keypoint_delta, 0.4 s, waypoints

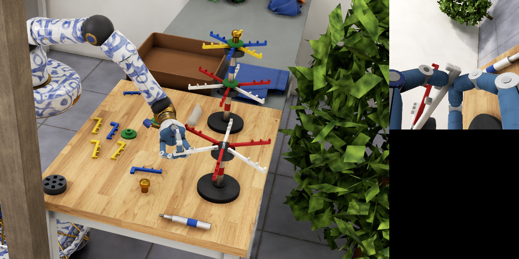R 26 972 1340, 27 10 -96, 1 99 10, 6, tips 0 -16 133, 6 5 132, -6 6 131. Base. Camera 1132, 4 55 84, 100 -7 0

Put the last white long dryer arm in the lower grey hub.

R500500500500495499501507501t500496500i502501500m497501500 B500500500
